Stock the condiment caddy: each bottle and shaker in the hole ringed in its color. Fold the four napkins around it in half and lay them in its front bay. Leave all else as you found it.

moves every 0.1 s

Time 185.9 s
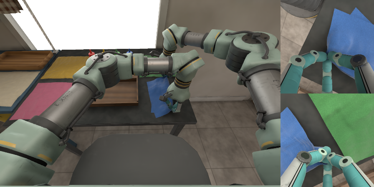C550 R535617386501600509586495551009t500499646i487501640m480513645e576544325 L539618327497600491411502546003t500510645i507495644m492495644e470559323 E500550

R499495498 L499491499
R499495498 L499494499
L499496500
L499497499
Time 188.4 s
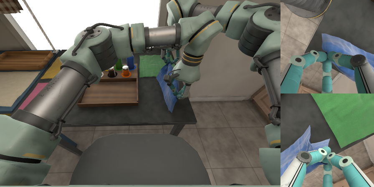C550 R535592385501600509586495551009t500499646i487501640m480513645e575529322 L539592328497600491411502546003t500510645i507495644m492495644e471540323 E500550

hold
hold
hold
R499499499
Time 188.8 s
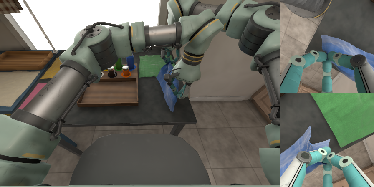C550 R535591385501600509586495551009t500499646i487501640m480513645e575529322 L539592327497600491411502546003t500510645i507495644m492495644e471540322 E500550

hold
hold
hold
hold
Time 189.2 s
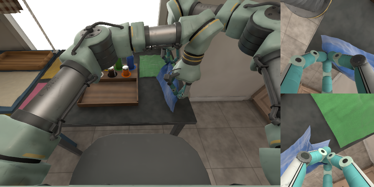C550 R535592385501600509586495551009t500499646i487501640m480513645e575529322 L539592327497600491411502546003t500510645i507495644m492495644e471540322 E500550

hold
hold
hold
hold
R499496498 L498496499
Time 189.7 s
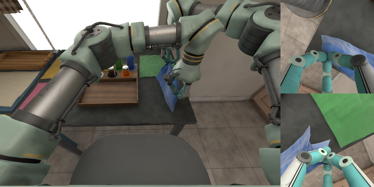C550 R535592385501600509586495551009t500499646i487501640m480513645e575529322 L539592327497600491411502546003t500510645i507495644m492495644e471540322 E500550

R499492498 L498492499
R499485498 L499486499
R498480499500501500500 L497481499
R496478499500504500500 L490478499500503500500
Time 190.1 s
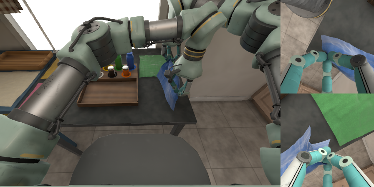C550 R535587385501600508586495550009t500499646i487501640m480513645e574527322 L538587327497600491411502546003t500510645i507495644m492495644e471537322 E500550

R494480500500507500500 L480479500501506500500
R491487500500510500500 L470486500500510500500
R489493501500512500500 L464493501500512500500
R488497500500513500500 L462498502500513500500
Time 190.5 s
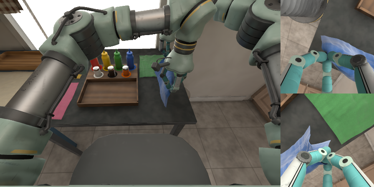C550 R532583386501600508592496539009t500499646i487501640m480513645e571524322 L528583328497600492418502557003t500510645i507495644m492495644e463533323 E500550

R488498500500513500500 L462499502500514500500
R489499498501513500500 L462499503500514500500e465500504
R489499498501514500500 L462499503500514500500e466501503
R489499497500514500500 L462499504500513500500
